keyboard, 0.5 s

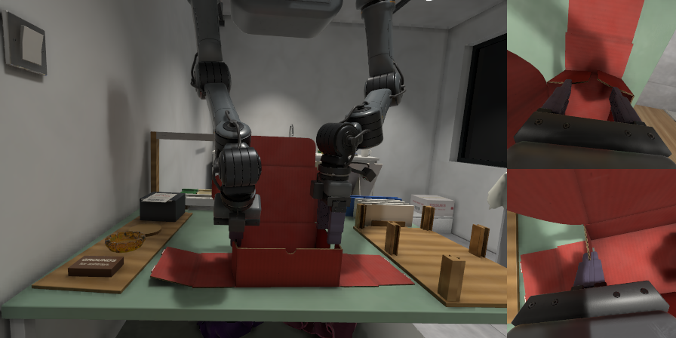R -30 239 586, -3 87 50, 100 0 6, 2. L 180 208 581, 0 100 5, 5 5 -100, 71. Base. Camera 1100, 1 12 99, 100 -4 0

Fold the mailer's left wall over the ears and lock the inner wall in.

R> r2 i1 z30 L> f3 w1 k2
